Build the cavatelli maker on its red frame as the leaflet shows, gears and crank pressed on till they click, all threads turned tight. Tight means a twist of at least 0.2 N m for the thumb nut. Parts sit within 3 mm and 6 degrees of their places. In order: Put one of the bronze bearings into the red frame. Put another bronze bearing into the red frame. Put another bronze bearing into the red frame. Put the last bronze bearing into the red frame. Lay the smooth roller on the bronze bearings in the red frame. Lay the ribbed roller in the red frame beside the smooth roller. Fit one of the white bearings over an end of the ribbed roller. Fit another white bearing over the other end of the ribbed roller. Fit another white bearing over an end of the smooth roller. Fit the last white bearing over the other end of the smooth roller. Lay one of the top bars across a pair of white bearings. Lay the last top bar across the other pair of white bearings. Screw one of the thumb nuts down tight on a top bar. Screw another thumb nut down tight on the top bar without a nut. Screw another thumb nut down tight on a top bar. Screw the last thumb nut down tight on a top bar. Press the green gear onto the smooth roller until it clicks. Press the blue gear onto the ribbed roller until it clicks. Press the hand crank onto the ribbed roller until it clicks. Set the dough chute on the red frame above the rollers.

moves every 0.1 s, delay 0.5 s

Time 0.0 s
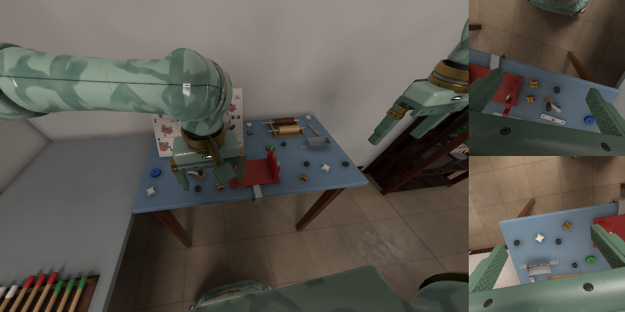C548 R598562322499600500402499481110e635536267 L491576300500600500402500482110e418518292

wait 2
L502500504501500498500
L504500509503499496500e497500499
L507500516505499494500e496501499
R500499499 L509500523507499491500e494501498
L511499531509499488500e493503498
L511497539513500487500e490504497
L511494546516501485500e490505497
L510489552520502484500e488505496
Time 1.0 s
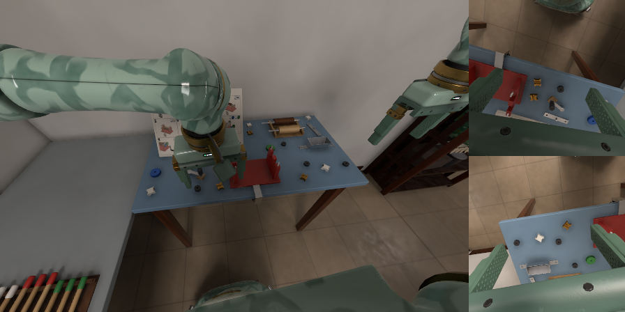C548 R598563322499600499402499481110e635536267 L492576303503600503402504482110e418518292

L508484558524504484500e485507495
L504478562527506485500e486507495
L499472563531508487500e485506494
L494466560535510489500e483508493
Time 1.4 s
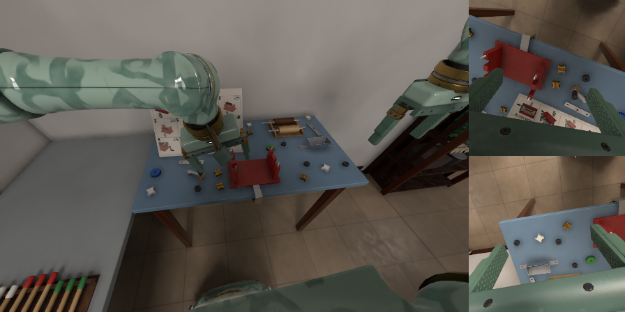C548 R598563322499600500402499481110e635537267 L497576317520596517404523484110e415520292

L489462556538513493500e482509492
L485461547540514497500e483509492
L483461537541516501500e484509492
L481465525541517505500e483510491
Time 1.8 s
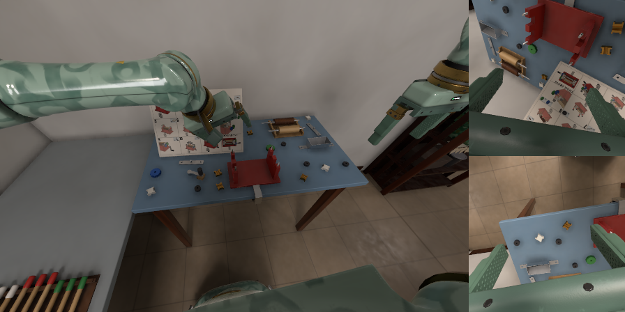C548 R598563322499600500402499481110e635536267 L501569342543578545412547503110e410522290

L480471515540518509500e483510490
L480481504539519513500
L481490496536519515500
L481500489533520517500e486510490
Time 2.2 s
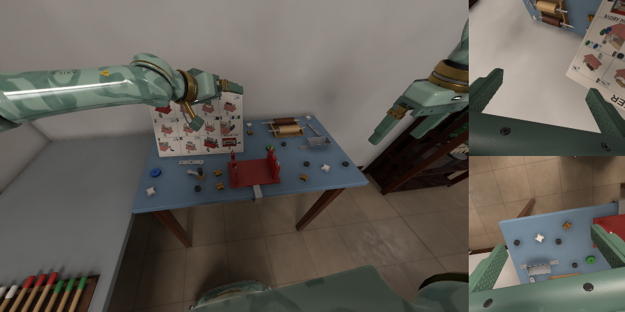C548 R598562322499600499402499481110e635536267 L497553364561542568421542545110e403524287

L481510484529519518500e488510492
L480519481525519519500e489508492
L479523479522518519500e489506491
L479525479518517518500e491505492
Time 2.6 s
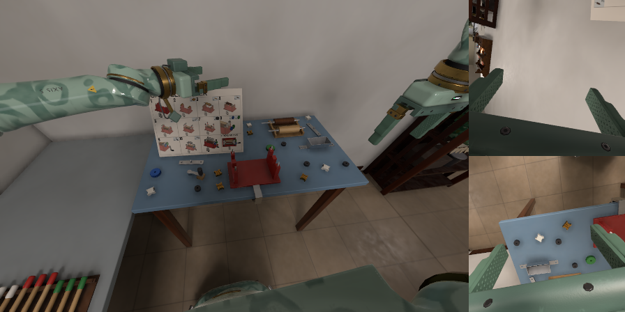C548 R598562322499600500402499481110e635536267 L489543369576512563437495577110e396528283

L480527479514516516500e493505494
L480527481511514514500e493504493
L482524484508512512500e495503495
L485518487505509510500e496501496
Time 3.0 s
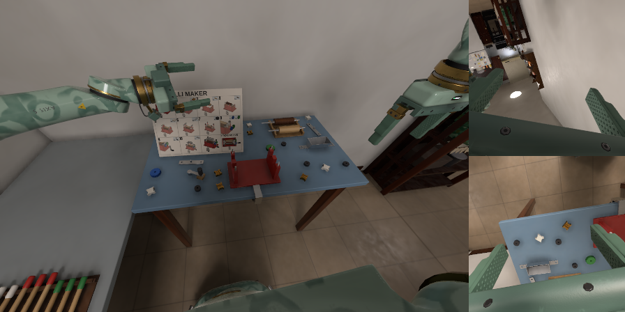C548 R598562322499600499402499481110e635536267 L480548362589511544467449579110e391531279

L488514489503507508500
L492509493502504505500
L496504497501502502500
hold
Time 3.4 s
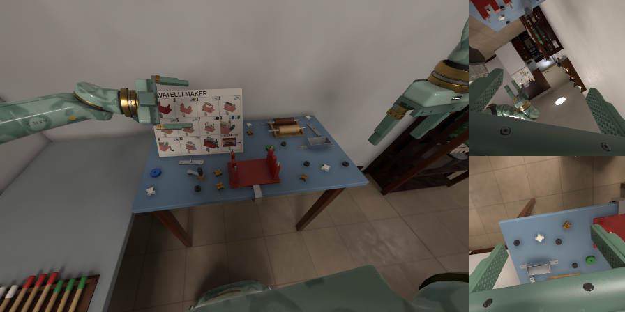C548 R598562322499600499402499481110e635536267 L471559354593524528497429571110e387533276

hold
hold
hold
hold
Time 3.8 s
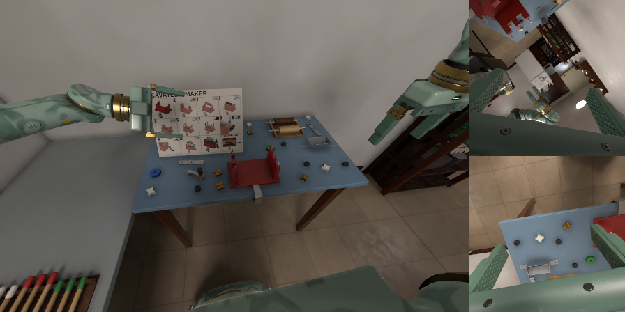C548 R598562322499600499402499481110e635536267 L467565351592532521510426567110e385533274

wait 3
R500500500 L500499499
R500502501500502500500
R501505503500503500500
R502508504500505500500
R503511507501506500500
R505514509502507500500
R507517512503508500500
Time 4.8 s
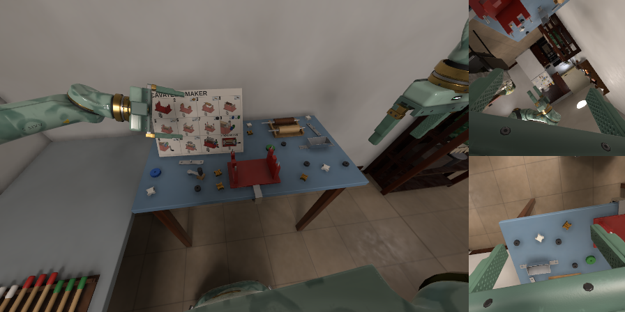C548 R598562322499600499402499481110e635536267 L467565351593532520510427567110e385533274

R509519515504509500500
R511521519506509499500
R515524523508508498500
R520526526511507496500
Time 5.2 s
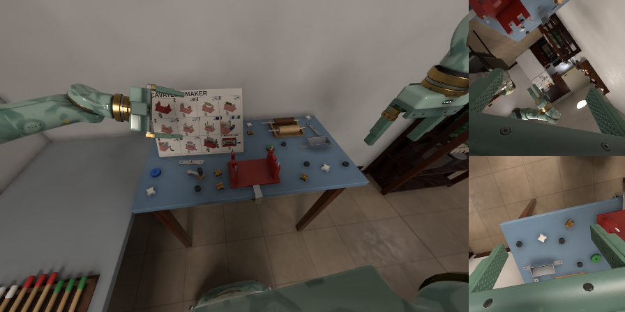C548 R599566325499600500401499488110e635537267 L466564351593532521510427567110e385533274

R525526528513506494500
R530526530515503492500
R535525531516500490500
R539523531518496488500e502497492 Le501500500
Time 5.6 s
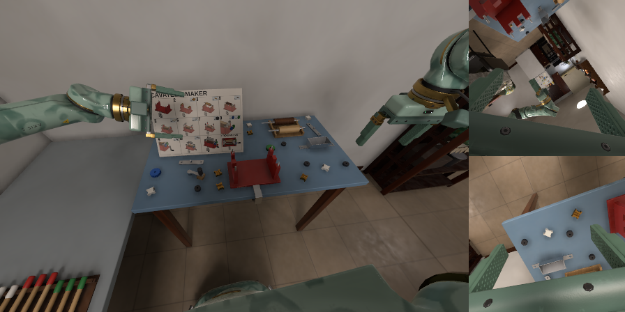C548 R602574331500600505400500501110e636537266 L466564351593532521510427567110e385533274

R541520529518492485500e502497492
R542517528519487483500e503498490 Le500500499
R538516524517482481500e502498491
R533513519515478479500e503497490
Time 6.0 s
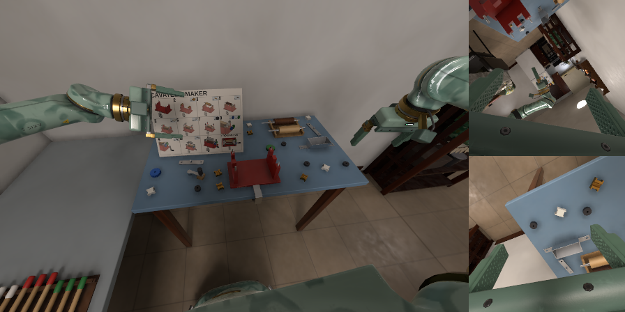C548 R613586343509597522401507509110e636536264 L466564351593532521510427567110e385533274

R525513514512474478500e503498491
R515510512511470479500e502499493
R503507514510467480500e502501496
R490503518510465481500e500504502
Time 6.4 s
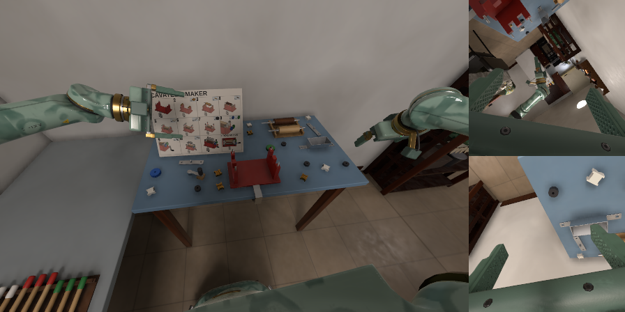C548 R629596356524585547403526502110e637535261 L466565351593532521510427567110e385533274

R478496524511464484500e498508507
R468491527512463485500
R464489524512465486500
R463490519510466486500
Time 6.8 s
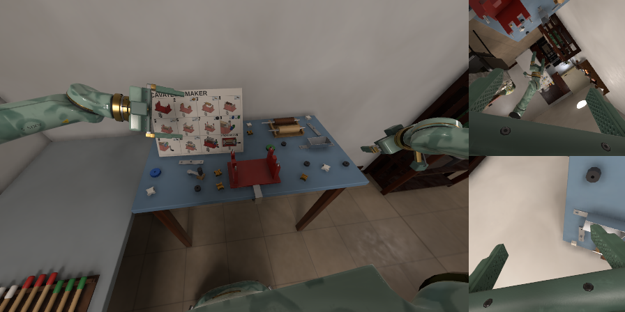C548 R640601363524566571420555476110e638535258 L466564351593532521510427567110e385533274

R464492513509467487500
R467496506508469487500e496507515
R470499501506472488500e495503514
R473500498505475489500e495502513
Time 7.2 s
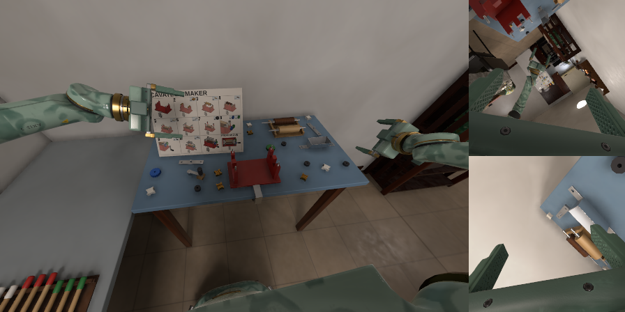C548 R632600372497551586457577453110e637537260 L467564350593532521510427567110e385533274

R477504494503477490500
R482505493502479492500
R486505492502483493500
R489503493501486494500
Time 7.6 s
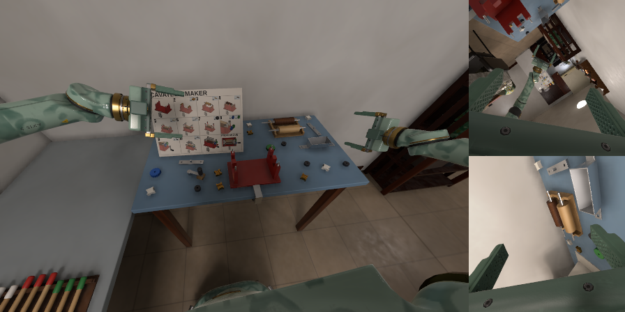C548 R617599377464544583497588452110e636542266 L466564351593532521510427567110e385533274

R492502493501489495500
R495502495500492497500
R497501497500495498500
R498500499
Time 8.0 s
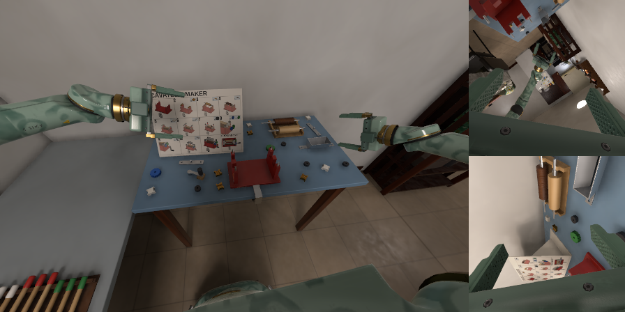C548 R607600375444546569526589462110e633544271 L466565351593532521510427567110e385534274

hold
hold
R493504494498493499500
R487508489497485496500
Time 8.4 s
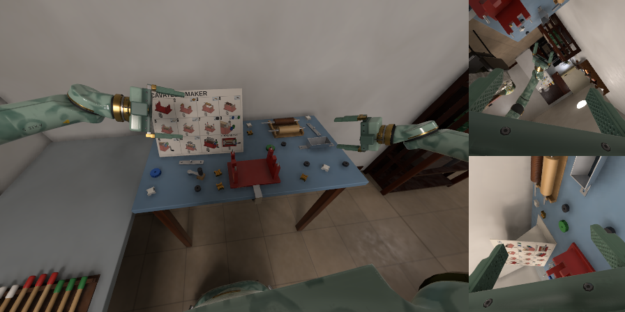C548 R604601373437549560537587468110e633544274 L466565351593532521510427567110e385534274

R486509488497479494500
R487508488496476493493e487503525
R489508489496474492500e482501530
R490507489497473491487
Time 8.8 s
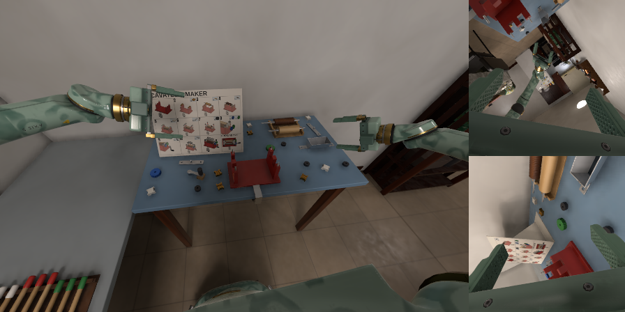C548 R603602373436550558539587469110e632544274 L466565351593532521510427567110e385534274

R490507488498473491500
R491508488498473491492
R492508489499472491500
R492508489501471490491
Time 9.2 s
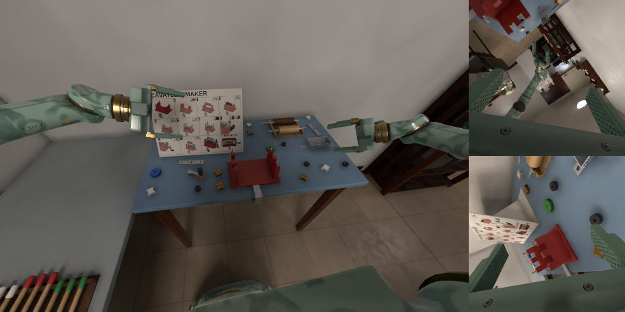C548 R598605368427557536553582478108e629546281 L466565351593532521510427567110e385534274

R492508489502471490500
R493508488502471490492
R493507489503470491500
R493508490505469491491
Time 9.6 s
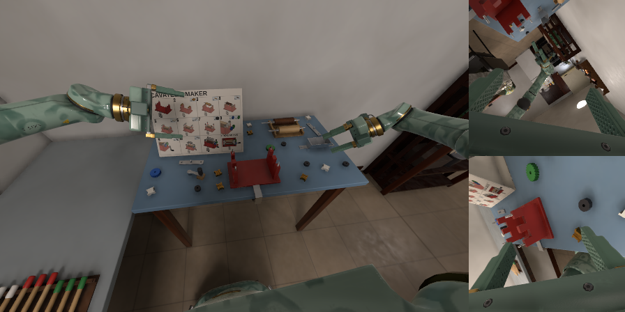C548 R594608363426567505568574499087e620547293 L466565351593532521510427567110e385534274

R494508491506469491500
R494508491507469491491
R494508491508468493500
R494508492509467494490
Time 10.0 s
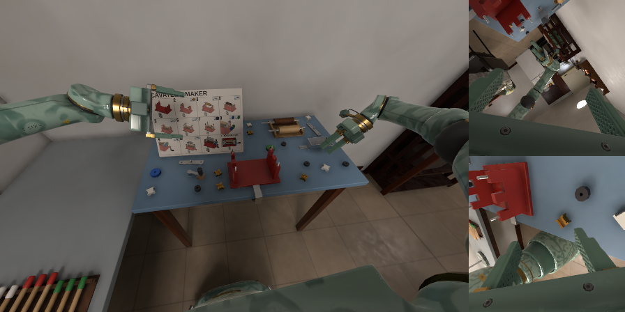C548 R591612359440577478571564530070e610546303 L466565351593532521510427567110e385534274

R494508493510467495500
R493508494511467495500e504488499
R492508494511466497500
R491508495511465499500
